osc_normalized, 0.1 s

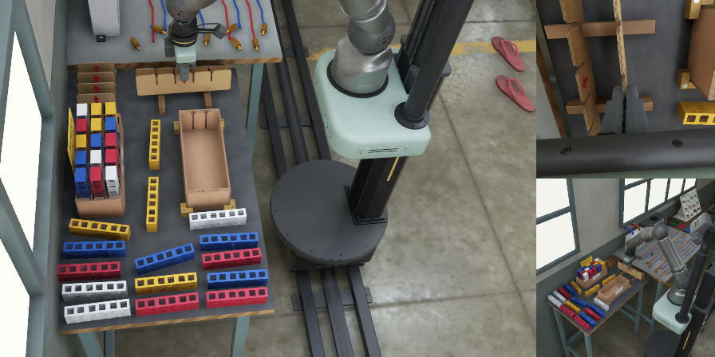R 496 -6 919, 0 0 -100, -4 100 0, 2. Base. Camera 560 1130 2093, -16 -56 -81, -98 15 9

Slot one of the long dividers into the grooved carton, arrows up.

[-0.005, 0.057, 0.047, -0.007, 0.005, 0.094, 0.99, 0.000, 0.000, 0.000]
